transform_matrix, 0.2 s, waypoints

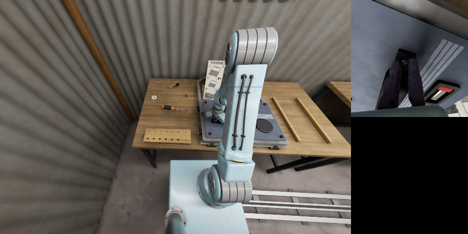R 450 -68 102, 0 0 -100, 86 51 0, 13. Base. Head 0 55. Camera 12 185 742, 57 0 -82, 0 -100 0
matrix: -0.508 0.861 -0.003 0.450 0.861 0.508 -0.002 -0.068 0.000 -0.003 -1.000 0.102; gripper: 0.013
base: 0.000 0.000 0.000
head: 0.000 0.961

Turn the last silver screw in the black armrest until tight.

matrix: -0.862 0.507 -0.001 0.447 0.507 0.862 -0.003 -0.066 0.000 -0.003 -1.000 0.102
